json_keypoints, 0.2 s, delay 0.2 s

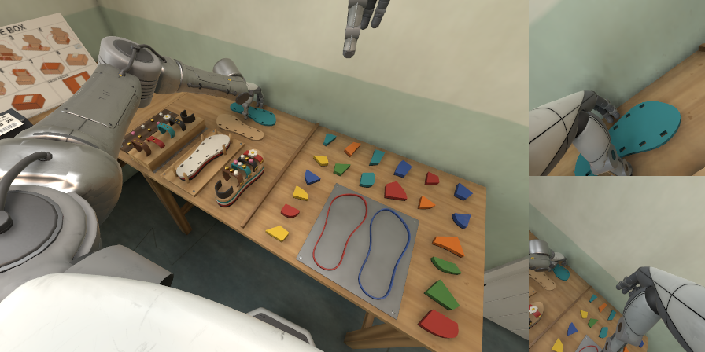R 546 69 437, 0 0 -100, 100 0 0, 104, tips 9 -10 133, 25 112 135, 7 113 135, -11 113 131. L 833 401 4, 3 0 -100, -99 13 -3, 79, tips 11 -2 134, 25 -98 136, 7 -97 135, -11 -44 71. Base. Head 24 52. Camera 126 33 577, 56 25 -79, 41 -91 0
{"right": {"points": [546.3, 69.5, 557.1, 484.1, 69.2, 437.3, 607.8, 69.2, 436.9], "thumb": [8.8, -10.0, 133.1], "index": [24.9, 112.2, 134.9], "middle": [6.5, 112.7, 135.3], "ring": [-11.4, 113.1, 131.3]}, "left": {"points": [829.7, 401.1, 123.9, 783.9, 407.0, 2.6, 881.9, 394.3, 5.2], "thumb": [10.7, -2.4, 134.0], "index": [25.4, -98.1, 135.7], "middle": [6.8, -96.8, 135.3], "ring": [-11.0, -43.8, 71.4]}, "base": [0.0, 0.0, 0.000], "head": [0.422, 0.902]}

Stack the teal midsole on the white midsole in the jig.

{"right": {"points": [545.5, 69.4, 557.4, 483.4, 68.9, 437.5, 607.1, 69.0, 437.2]}, "left": {"points": [829.4, 401.2, 121.5, 794.6, 405.9, 0.5, 870.9, 396.0, 2.6], "thumb": [11.8, -7.4, 134.0], "index": [25.4, -91.3, 135.6], "middle": [6.7, -88.5, 135.3], "ring": [-11.0, -43.8, 71.5]}, "base": [0.0, 0.1, 0.000]}
